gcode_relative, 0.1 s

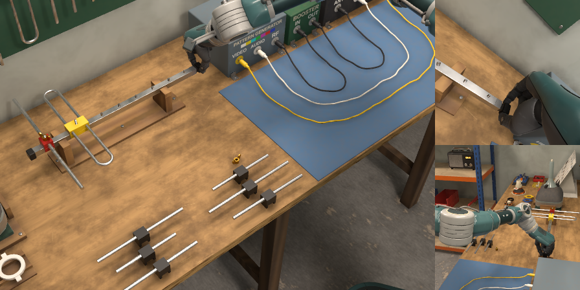R 663 -307 72, 1 -1 -100, 82 -57 2, 5, tips 14 33 124, 16 62 125, 7 45 62, -10 43 56, -22 41 51. Base. Camera 280 763 1086, 20 -63 -76, -95 -30 0

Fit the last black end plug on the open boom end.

G91 G1 X0.4 Y0.6 Z0.0 A0.0 B0.0 C0.0 S0.0
